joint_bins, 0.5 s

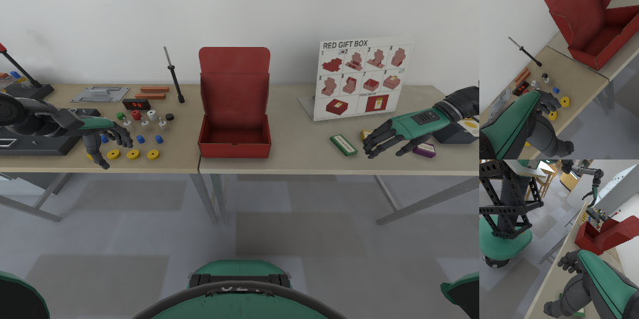R joints 37 64 -14 78 102 -105 -89, 436 -432 912, 0 1 -100, -6 100 1, 74, tips 15 2 125, 21 91 125, 4 91 125, -12 92 122, -27 94 108. L joints -1 64 18 127 66 -84 15, 415 338 936, -13 3 -99, -97 20 13, 69, tips 15 -4 125, 21 -89 125, 4 -89 125, -12 -90 122, -27 -91 108. Torso joints 232. Base. Head 0 45. Camera 135 0 1276, 61 0 -80, 0 -100 0

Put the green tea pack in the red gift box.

123 131 131 132 131 130 128 198 128 128 128 128 128 128 128 128 128 128 128 128 128 128 128 124 126 134 132 127 126 128 184 128 128 128 128 128 128 128 128 128 128 128 128 128 128 128 128 190 137 126 128 128
